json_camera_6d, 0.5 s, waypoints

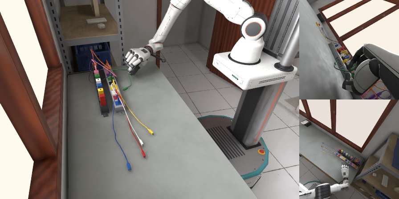R -121 -149 1195, -61 79 6, -16 -5 -99, 9, tips 24 45 155, 25 88 157, 9 61 105, -14 57 94, -30 55 85. Base. Camera 651, 0 -80 -61
{"arm": {"position": [-0.121, -0.149, 1.195], "rotation": [0.774, 0.614, -0.156, -0.160, -0.049, -0.986], "gripper": 0.009, "thumb": [0.024, 0.045, 0.155], "index": [0.025, 0.088, 0.157], "middle": [0.009, 0.061, 0.105], "ring": [-0.014, 0.057, 0.094], "little": [-0.030, 0.055, 0.085]}, "base": [0.000, 0.000, 0.000]}

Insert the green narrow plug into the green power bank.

{"arm": {"position": [-0.132, -0.134, 1.196], "rotation": [0.774, 0.614, -0.157, -0.159, -0.051, -0.986], "gripper": 0.009, "thumb": [0.025, 0.045, 0.155], "index": [0.025, 0.088, 0.157], "middle": [0.009, 0.061, 0.106], "ring": [-0.014, 0.057, 0.094], "little": [-0.030, 0.055, 0.084]}, "base": [0.000, 0.000, 0.000]}
